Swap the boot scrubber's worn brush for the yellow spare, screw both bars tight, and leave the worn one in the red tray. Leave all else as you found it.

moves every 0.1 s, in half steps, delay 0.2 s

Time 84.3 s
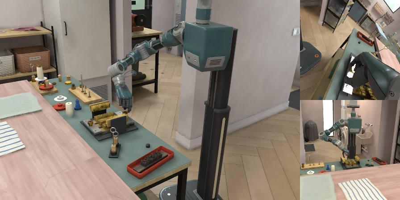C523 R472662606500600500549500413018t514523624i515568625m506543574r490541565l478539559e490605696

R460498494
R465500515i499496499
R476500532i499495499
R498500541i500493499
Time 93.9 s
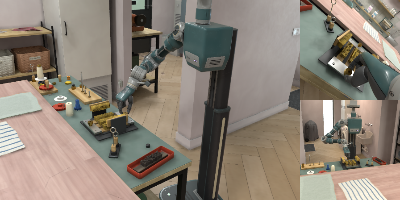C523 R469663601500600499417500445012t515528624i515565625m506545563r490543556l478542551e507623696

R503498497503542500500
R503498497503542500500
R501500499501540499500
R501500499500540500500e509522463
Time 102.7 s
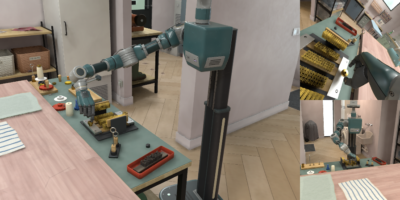C523 R428657574500600500549500413023t515521624i515573626m506544574r490540566l478539560e472599646

R503500497t500502500i500497500
R504510499i500496499
R503522500t501509499i501490498m500500498r500500498l501500498
R503526500t500501500i500498500m501500500r500501500l501500500
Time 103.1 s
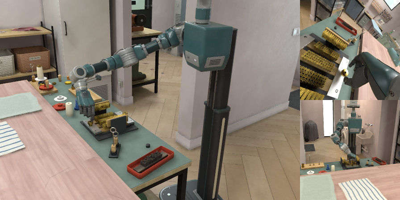C523 R428658573500600500549500413020t515522624i515570625m506544574r490540566l478539560e472599646

R503522500t501507499i501493499m500500499r500500499l500500499
R500512506t499498501i499503501m500500501r500500501l500500501
R493504513i499503501
R480498511t499496501
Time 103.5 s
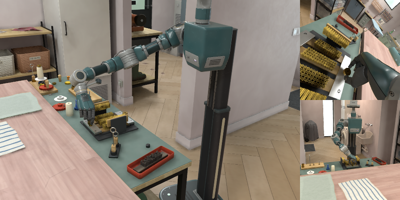C523 R428662573500600500549500413014t516527624i516567625m506544573r490540565l479539559e473601644

R472498505t500498500
R470500513i500496499
R477500528i500495499
R500498540i501495499
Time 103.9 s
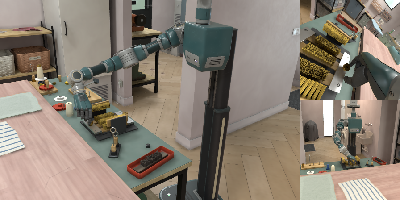C523 R422662575500600500549500413020t515523624i514573626m506543574r490540566l479539559e473598639

R521498541e498512561
R544498530i501495499
R555498510i501499500
R548498480i500501500
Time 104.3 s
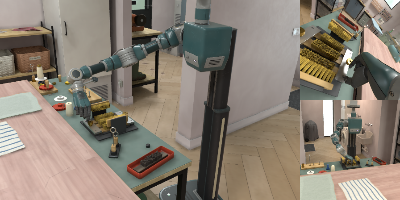C523 R425662584500600500549500413017t515523624i515567625m506543574r490540566l479539560e472600651

R531500461i500502500
R502500456
R478500466
R463498480i499500501
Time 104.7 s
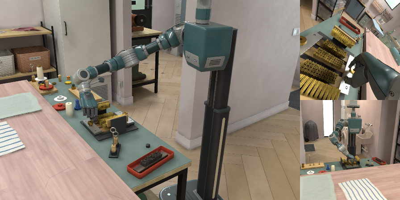C523 R429663576500600501549501413019t515523624i516571625m506544574r490540566l479539560e473602650

R460498494
R462498513
R467498527i500495499
R494498537
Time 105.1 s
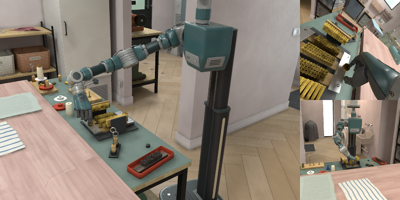C523 R421663576500600500549500413019t515523624i515571626m506543574r490540566l479539560e472598639

R527498536
R545500526i500501500
R552500507e508518557
R551500483
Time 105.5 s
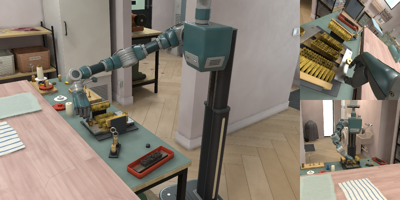C523 R423662583500600500549501413017t515523624i515567625m506543574r490540566l479539560e473600649

R541500465i500505501
R507498459i500505501
R476498465
R462498479i500499500
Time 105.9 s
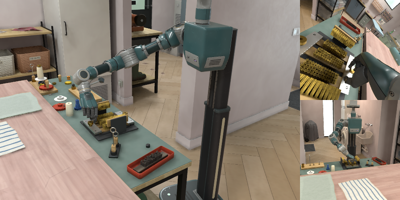C523 R430663577500600501549501413019t515523624i515571626m506544574r490540566l479539560e473602650

R462498493
R466498505
R472498508i500495499
R496498493
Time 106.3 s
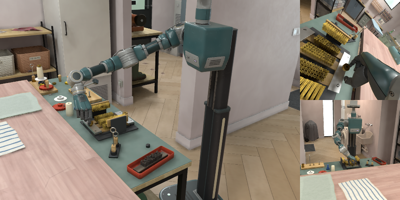C523 R421663575500600500549500413019t515523624i515571626m506543574r490540566l479539560e472598638

R526498478i500499500
R544500482
R548502497i500501500
R534502506
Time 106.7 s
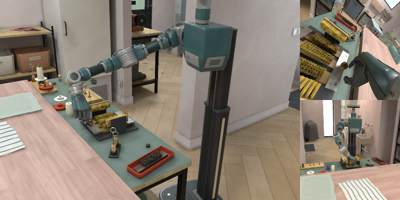C523 R424663572500600501549501413018t515523624i515570626m506543574r490540566l479539560e473599639

hold
R504500499
hold
hold
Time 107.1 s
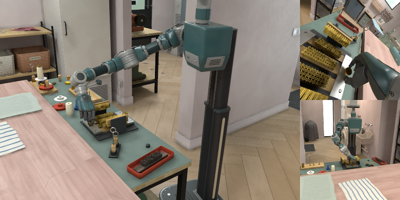C523 R428663573500600501549501413019t515523624i515570625m506543574r490540566l479539560e473601644

hold
R504498501
R504498501
hold
hold
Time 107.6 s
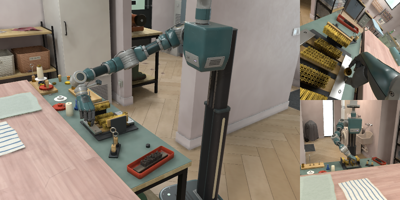C523 R428663573500600501549500413019t515523624i515570625m506544574r490540566l479539560e473601644

hold
Rt500505500i500496500
hold
Rt500505500i500496500
Rt500500499i499500500
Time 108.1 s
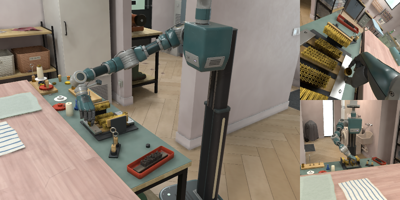C523 R428663573500600501549500413014t515526624i515568625m506543574r490540566l479539560e473601644

Rt501507498i501492498m500500499r500500499l500500499
Rt501515496i502484496m500500497r500500497l500500497
Rt502521494i503479493
Rm500500497r500500497
Rt502521493i503480493m500500497r500500497l501501498
Rm500500497l501501498
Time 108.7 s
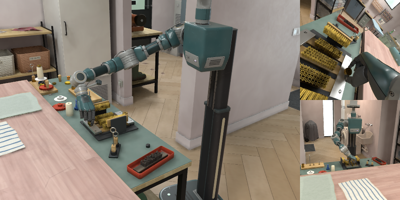C523 R428663573500600500549500413011t515528624i515565625m506544571r490540563l479540557e473601644

R504496501500514500500m500500497r500500497l501501498
R506498500500540500500m500500497r500500497l500500498e503510551
R506498500499560499500
R504498499499568499500m500500497r500501497l500500498
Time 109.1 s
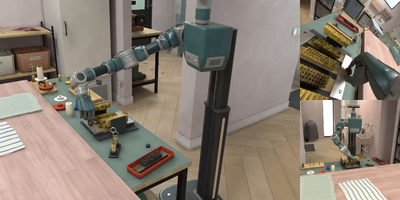C523 R428663573500600501538501408011t515529624i516565625m506544567r490540560l479541554e474603649

R504498499500570500500
R504498499500570500500
R503498497499568499500t504520494m500501498r499501499l500501499
R503498497499568499500
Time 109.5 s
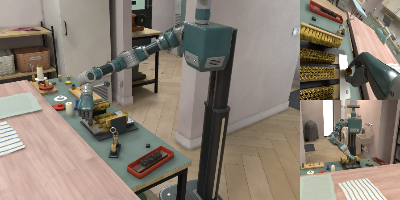C523 R428663574500600501496501400011t514529624i516565625m506544564r490541557l479541552e476605662

R504498499500568500500
R504498499500568500500r500502499
R503498497500564500500
R503498497500554500500
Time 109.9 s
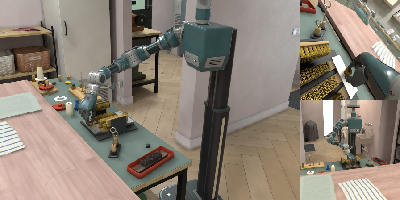C523 R428663574500600501450501413011t514529624i515565625m506545563r490542556l478542552e478607666

R503498497500544500500
R503498497500542500500
R503498497501542499500
R503498497501542499500
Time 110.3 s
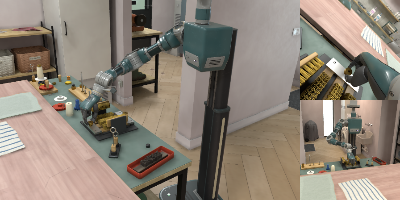C523 R428663574500600500420500440012t514529624i515565625m506545563r490543556l478542551e480611664

R503498497500540500500e503510475
R503498497500540500500
R503498497501542499500
R503498497501542499500
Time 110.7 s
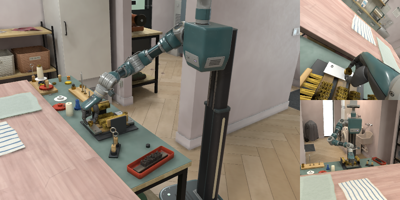C523 R428663574500600500407500462012t514529624i515565625m506545563r490543556l478542551e481614660

R503498497501540499500
R501498499501536499500
R501498499501526499500
hold
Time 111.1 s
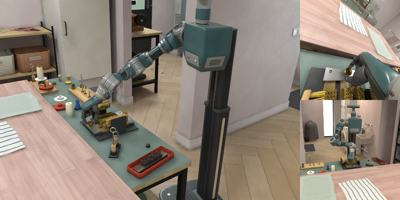C523 R428663574500600500400500493012t514529624i516565625m506545563r490543556l478542551e483617653

R501498499501504501500
Rt506521493
hold
hold
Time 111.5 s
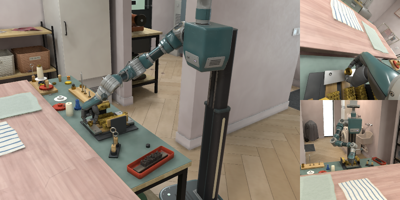C523 R428663573500600500400500498012t513528624i516565625m506545563r490543556l478542551e483617652

R503498497501516499500
R503498497501534499500
R503498497500542500500e503500460
R501498499500542500500
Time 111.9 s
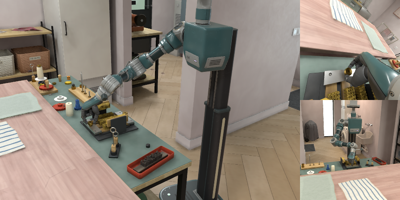C523 R428663573501600500400501506012t514529624i516565625m506545563r490543556l478542551e483618648

R501498499500540500500
R501498499500542500500
R501498499500542500500
R501498499501542499500
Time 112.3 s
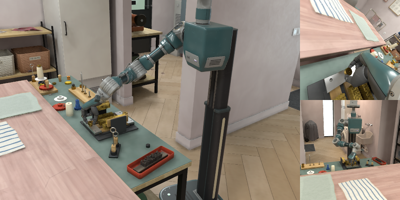C523 R428663574500600500406500534012t514528624i516565625m506545563r490543556l478542551e485618641

R501498499501542499500
R501498499500542500500
R501498499500542500500
R501498499500542500500t508521493
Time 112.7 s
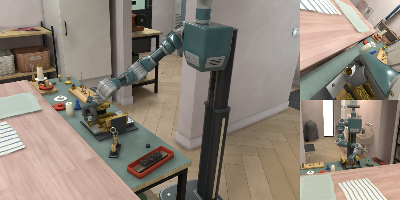C523 R428663573501600500420501560012t513528624i516565625m506545563r490543556l478542551e486617631

R501498499500542500500
R503498500501540499500
R503498500501528499500
R504498501501516499500
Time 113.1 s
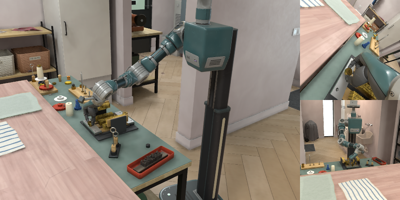C523 R428663573500600499440501580012t513528624i516565625m506545563r490543556l478542551e487615622

hold
hold
R507498501500496500500t503515496i501485496e494496506
R507498501500492500500t501505499i500495499
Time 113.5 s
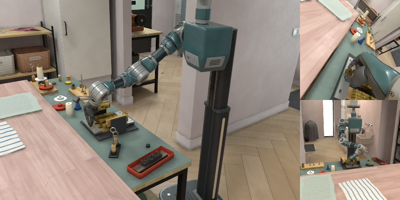C523 R427663573500600500449501586011t516529624i516565625m506545563r490543556l478542551e488614620

R506498503500492500500t499499500i501500500
R504500501500492500500t499499500i500501500
Rt499499500i500502500
Rt500498500i500502500
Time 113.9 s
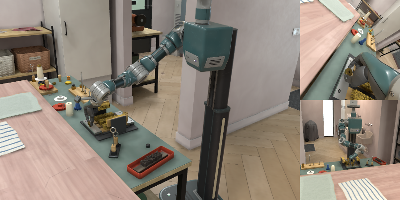C523 R428663573500600499445501583014t517527624i516567626m506545563r490543556l478542551e487614623

Rt500497500i501503500
hold
Rt500497500i500501500m500499503r500499502l500499502
R504498499t499498500i499500500m500499506r500497503l500498504
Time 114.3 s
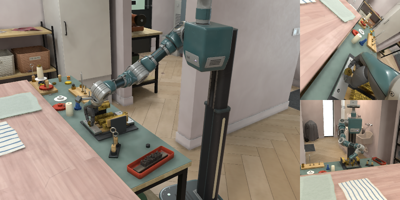C523 R428663574500600499443501582018t516525624i517570626m506545563r490543556l478542551e487614623

R504486499t499494500i499505500m500500507r500499505l500499503
R503468500t499489500i499511500m500500506r500499503l501498503
R504450501499492504500t499485500i499516500m500500506l501498503
R510444504497478508500r500501504
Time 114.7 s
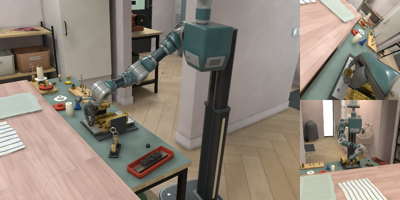C523 R428660573500600499443501582027t515518624i516575626m506544570r490541560l478540555e486614623

R514446509494468511500t500493500r500500504
R516450510494466514500l500500501
R518454510496464516500l500501501
R521458510497464514500r500499501
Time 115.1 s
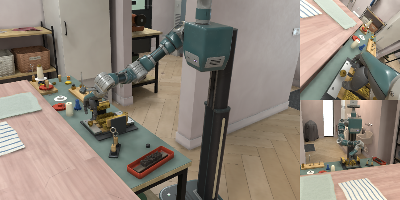C523 R429649575493600495429499570044t515507624i515587626m506544574r490541564l479538558e484616634

R524460513497466514500r500499501l501501501e490500564
R528462514498466516500l501500501
R530462516497466517500r500500501l500500501
R531464517498466516500
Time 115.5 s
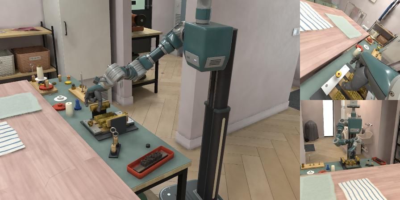C523 R433642577485599491415492553044t515506624i515587626m506544574r490540565l479539559e483616647

R531466517500466517500
R532466519501466518500
R534468520501466518500
R534468520501466518500e500482568
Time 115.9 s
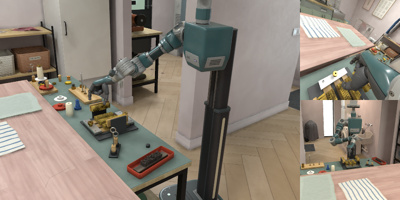C523 R438635580476596486406482530044t515506624i515587626m506544574r490540566l478539559e483616660

R534470520501468518500
R532470519504470518500
R527478513503476514500
R516488504
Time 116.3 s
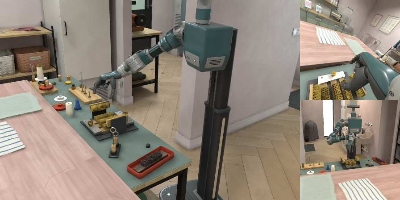C523 R444628584468593480405469507044t515506624i515587626m506544574r490540566l478539559e483612673

hold
hold
hold
hold
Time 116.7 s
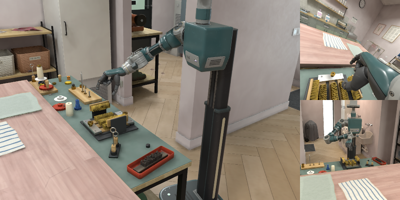C523 R447626586465591479407465499044t515506624i515587626m506544574r490540566l478539559e484612676

hold
hold
hold
hold
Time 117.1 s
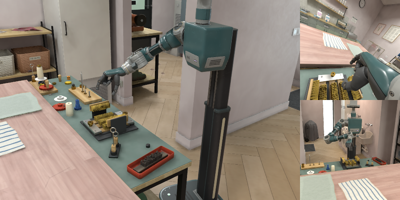C523 R447626586466591479406465500044t515506624i515587626m506544574r490540566l478539559e484612676

hold
hold
hold
hold
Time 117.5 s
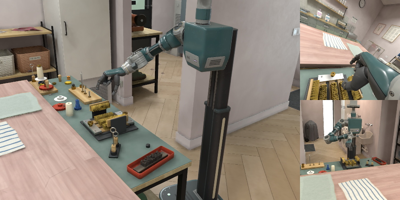C523 R447626586466591479406465500044t515506624i515587626m506544574r490540566l478539559e484612676

done
